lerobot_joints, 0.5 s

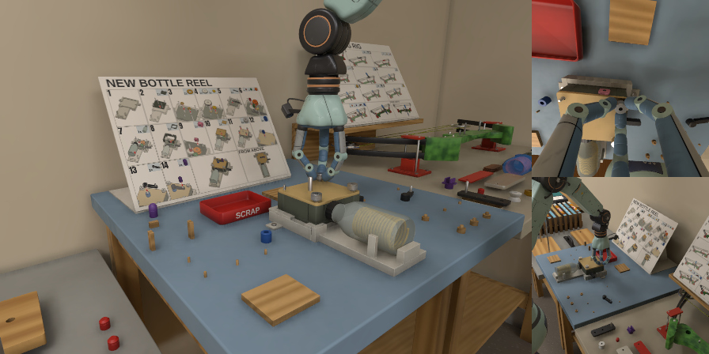R joints -18 21 110 -4 41 135, 423 144 78, 1 0 -100, -41 -91 0, 13, tips 0 -14 147, 13 8 147, -12 8 146. Torso joints 283. Base. Camera -22 610 243, 77 -58 -26, -60 -80 -1
{"j1.pos": -18.4, "j2.pos": 20.8, "j3.pos": 110.4, "j4.pos": -3.7, "j5.pos": 41.4, "j6.pos": 134.9, "grip.pos": 9, "thumb_x.pos": 0.0, "thumb_y.pos": -13.9, "thumb_z.pos": 146.7, "index_x.pos": 13.4, "index_y.pos": 8.0, "index_z.pos": 146.9, "middle_x.pos": -12.0, "middle_y.pos": 7.5, "middle_z.pos": 146.4, "t1.pos": 282.6, "forward.pos": 0.0, "left.pos": 0.0, "turn_left.pos": 0.0}

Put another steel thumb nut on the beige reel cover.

{"j1.pos": -18.4, "j2.pos": 20.9, "j3.pos": 110.3, "j4.pos": -3.2, "j5.pos": 41.5, "j6.pos": 168.5, "grip.pos": 0, "thumb_x.pos": 0.0, "thumb_y.pos": -9.3, "thumb_z.pos": 144.7, "index_x.pos": 7.1, "index_y.pos": 5.5, "index_z.pos": 144.4, "middle_x.pos": -8.0, "middle_y.pos": 3.5, "middle_z.pos": 144.4, "t1.pos": 282.6, "forward.pos": 0.0, "left.pos": 0.0, "turn_left.pos": 0.0}
